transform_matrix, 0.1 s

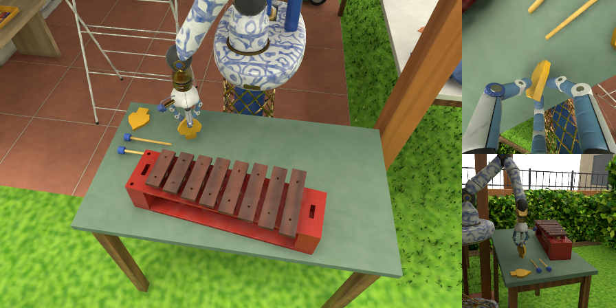R 374 -161 90, 0 0 -100, -92 -39 0, 28, tips 0 -22 146, 19 11 146, -19 11 146. Base. Camera 1114 102 901, -60 -9 -79, -16 99 0
matrix: 0.389 -0.921 -0.004 0.374 -0.921 -0.389 0.001 -0.161 -0.002 0.004 -1.000 0.090; gripper: 0.028; thumb: 0.000 -0.022 0.146; index: 0.019 0.011 0.146; middle: -0.019 0.011 0.146
base: 0.000 0.000 0.000

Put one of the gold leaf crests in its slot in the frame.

matrix: 0.389 -0.921 -0.002 0.373 -0.921 -0.389 0.000 -0.162 -0.001 0.002 -1.000 0.081; gripper: 0.020; thumb: 0.000 -0.021 0.146; index: 0.018 0.010 0.146; middle: -0.018 0.010 0.146
